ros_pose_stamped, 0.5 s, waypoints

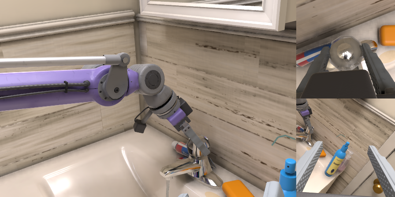R 419 -232 1177, 88 47 -7, 46 -79 40, 80. L 725 121 968, 54 -17 -83, -30 -95 0, 57. Camera 234 -392 1380, 52 77 -37, 82 -58 -6
right_pose: {position: {x: 0.4194, y: -0.2323, z: 1.1770}, orientation: {x: -0.657, y: -0.322, z: -0.681, w: 0.027}}
right_gripper: {position: 0.0800}
left_pose: {position: {x: 0.7250, y: 0.1214, z: 0.9678}, orientation: {x: 0.945, y: -0.144, z: 0.290, w: 0.044}}
left_gripper: {position: 0.0567}

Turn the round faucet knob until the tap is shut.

right_pose: {position: {x: 0.4192, y: -0.2324, z: 1.1770}, orientation: {x: -0.657, y: -0.322, z: -0.681, w: 0.027}}
left_pose: {position: {x: 0.7249, y: 0.1225, z: 0.9679}, orientation: {x: 0.899, y: -0.328, z: 0.273, w: 0.100}}
left_gripper: {position: 0.0467}
